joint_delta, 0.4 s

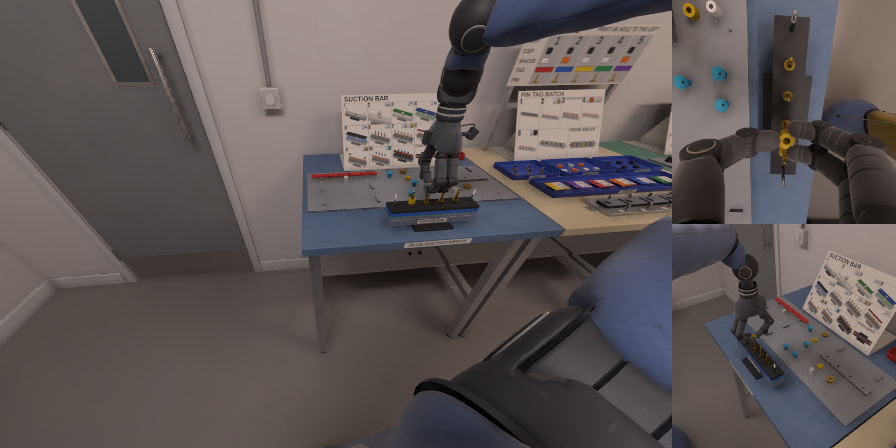R joints 2 128 3 125 -70 34 -26, 500 -539 110, -1 0 -100, -93 38 1, 7, tips 0 -16 158, 15 14 159, -15 14 159. Torso joints 459. Base. Camera 129 -47 428, 69 -36 -63, -47 -88 0

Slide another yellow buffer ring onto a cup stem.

R497494497505504490505493t500502499i500498499m500498499
